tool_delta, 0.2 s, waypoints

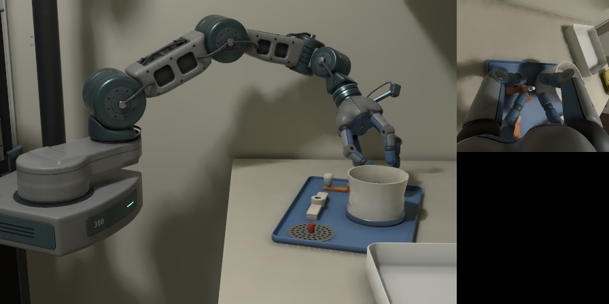R 320 485 1500, 35 69 -63, -87 0 -49, 40, tips 0 -30 158, 29 0 158, 0 29 157, -30 0 158. Camera 564, 0 29 96, 100 0 0

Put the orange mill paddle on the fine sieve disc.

R499500505500500500501t500500500i500500500m500500500r500500500
